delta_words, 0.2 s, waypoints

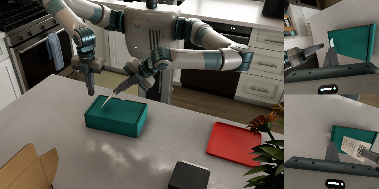R -221 661 947, 0 100 0, 95 0 -30, 0. L -103 628 911, -68 70 21, 67 71 -20, 0. Base. Camera 808, 0 58 82, 100 -1 0

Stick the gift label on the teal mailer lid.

R right 1 down 1 L right 12 down 28 near 3 tipaway 1 tipleft 2 B500500500
